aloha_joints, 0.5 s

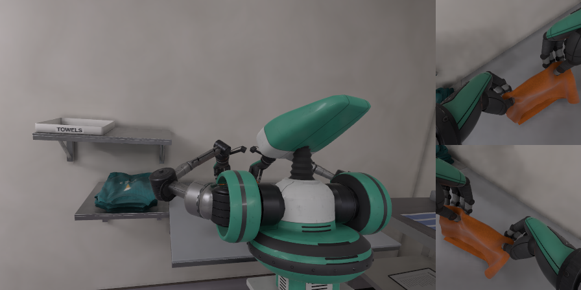R joints 95 37 -68 98 66 -81 58, 592 -62 948, -11 20 -97, 99 7 -10, 2, tips 17 41 124, 24 58 126, 4 58 126, -12 49 120, -28 53 109. L joints 94 40 -66 100 66 -80 56, 589 74 949, -10 -20 -97, -99 9 8, 2, tips 18 -42 123, 22 -60 125, 3 -59 125, -12 -53 120, -27 -55 109. Torso joints 163. Base. Camera -509 410 1354, 95 -24 -19, -22 -97 9
[1.638, 0.697, -1.160, 1.753, 1.157, -1.398, 0.980, 0.03, 0.018, -0.042, 0.123, 0.022, -0.060, 0.125, 0.003, -0.059, 0.125, -0.012, -0.053, 0.120, -0.027, -0.055, 0.109, 1.657, 0.650, -1.180, 1.716, 1.152, -1.415, 1.006, 0.02, 0.017, 0.041, 0.124, 0.024, 0.058, 0.126, 0.004, 0.058, 0.126, -0.012, 0.049, 0.120, -0.028, 0.053, 0.109, 0.163, 0.000, 0.000, 0.000]

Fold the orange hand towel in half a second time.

[1.670, 0.677, -1.132, 1.726, 1.267, -1.498, 0.959, 0.00, 0.020, -0.069, 0.108, 0.020, -0.042, 0.118, 0.004, -0.050, 0.121, -0.012, -0.053, 0.120, -0.027, -0.055, 0.109, 1.688, 0.628, -1.149, 1.680, 1.265, -1.511, 0.980, 0.00, 0.019, 0.071, 0.108, 0.020, 0.038, 0.118, 0.004, 0.047, 0.120, -0.012, 0.048, 0.119, -0.028, 0.053, 0.109, 0.163, 0.000, 0.000, 0.000]
